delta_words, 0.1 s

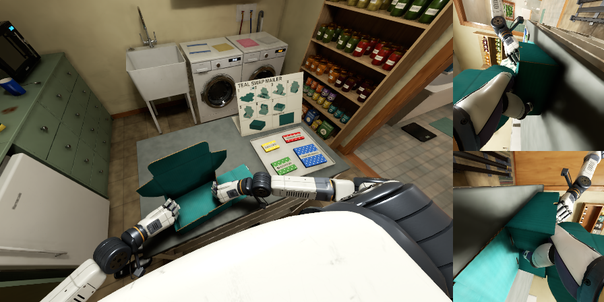R -35 655 280, -45 67 59, -78 2 -62, 0, tips 16 43 123, 20 56 126, 2 51 125, -13 48 121, -28 50 109. L -226 639 182, -5 72 69, -93 22 -30, 4, tips 13 -38 122, 19 -57 124, 4 -58 123, -12 -58 122, -29 -61 109. Base. Head -23 53. Camera 683, 0 80 61, 100 0 0

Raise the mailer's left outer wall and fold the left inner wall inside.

R right 2 down 3 away 2 tipleft 1t504532482i500478490m503490495r501496498l500500500 L right 1 up 3 away 6 tipaway 1 ccw 1 tipleft 3 close 4t508468483i500516494m500506498r501505498l501502500 B500500500 E499500
